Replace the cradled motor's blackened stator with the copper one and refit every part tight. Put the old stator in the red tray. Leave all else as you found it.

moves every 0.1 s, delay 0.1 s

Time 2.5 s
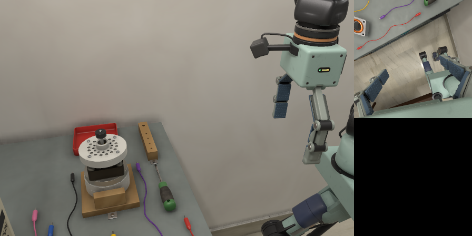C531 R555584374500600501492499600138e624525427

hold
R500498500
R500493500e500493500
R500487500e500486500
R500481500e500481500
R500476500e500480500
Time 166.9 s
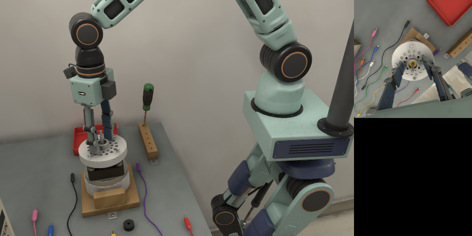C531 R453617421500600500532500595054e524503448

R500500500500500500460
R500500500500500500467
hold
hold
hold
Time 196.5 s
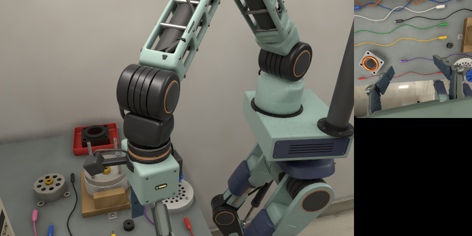C531 R491618344494600499452499588112e530511417

R522502450499481500500
R523502449499480499500
R522504449499480500500
R521507450499481500500
R519518456499483500500
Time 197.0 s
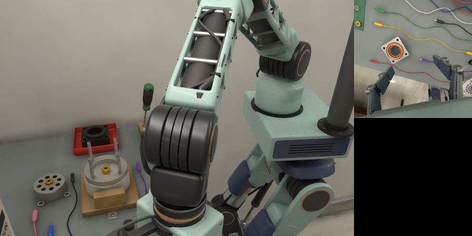C531 R503620316496600497423499564112e530526400

R516529463499486500500
R509535476499491500500
R503531490
R500519498
hold
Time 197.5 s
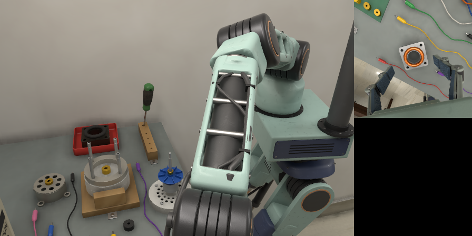C531 R511632300498600496411500546112e534545386

hold
hold
hold
hold
R498511500500499500500
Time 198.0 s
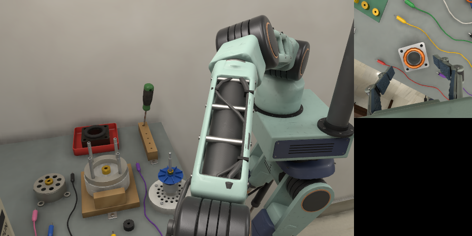C531 R511635300498600495411500546112e533545386

R496523499
R496532499
R498532499
R500527500
R500521500
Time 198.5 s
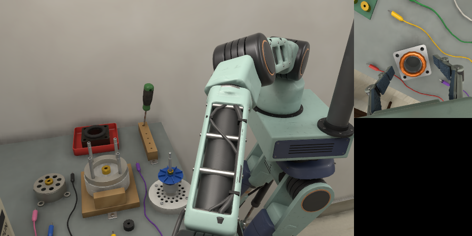C531 R509649300498600496411500545112e532552384

R500511500
hold
hold
R500500500500500500460
R500500500500500500460
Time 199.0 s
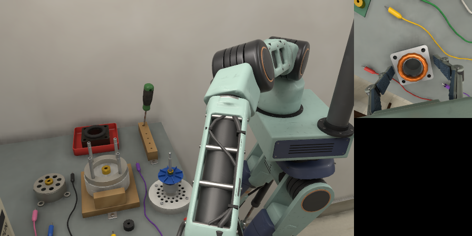C531 R509653300498600495411500545112e532554383

R500500500500500500460e496501503
R500500500500500500460e497501502
R500501500500500500460
R500501500500500500490
R500501500500500500490
